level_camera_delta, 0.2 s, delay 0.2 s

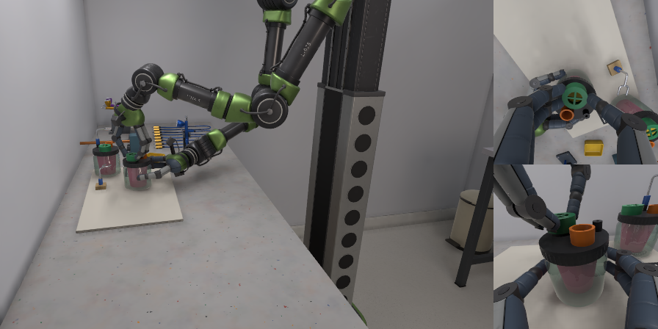R -322 407 1050, -92 17 -35, -36 0 93, 77, tips 0 -46 145, 12 48 146, -12 48 147. L -336 338 1031, 0 100 0, -96 0 28, 30, tips 0 24 145, 12 -23 147, -12 -23 146. Base. Camera 1312, 1 33 94, 100 -3 0

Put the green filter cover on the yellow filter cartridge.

R500502500500500500485t500524497i500480498m500480499 L500515500500500500483t500466483i500528488m500527489 B500500500
